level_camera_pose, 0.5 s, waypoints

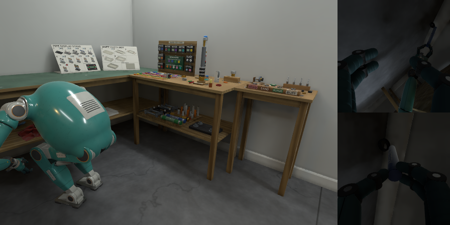R -1086 951 1772, -83 31 47, -35 -94 1, 12, tips 0 -16 144, 12 11 146, -12 15 146. L -1014 880 1260, -7 64 77, -54 -67 51, 50, tips 0 34 146, 12 -33 147, -12 -33 147. Base. Camera 1074, 1 32 95, 100 -3 0
R228738693417531547465406501012t500500500i500500500m500500500 L247720565493564577446433551050t500500500i500500500m500500500 B500500500

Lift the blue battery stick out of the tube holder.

R232739692417531547465406500000t500530484i500476487m500467481
